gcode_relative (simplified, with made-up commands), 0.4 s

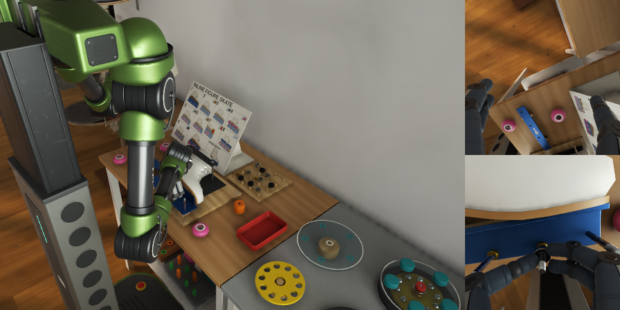R 259 -34 70, 0 0 -100, -16 -99 0, 9, tips 0 -13 128, 12 13 131, -12 13 131. L 534 539 223, 0 -1 -100, 82 -57 0, 126, tips 0 75 145, 12 -74 147, -12 -74 147. Base. Camera -333 -908 960, 60 57 -56, 71 -71 3

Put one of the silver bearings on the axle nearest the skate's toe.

T1 G91 G1 X-0.7 Y-0.2 Z-10.4 A0.0 B0.0 C0.0 S0.0
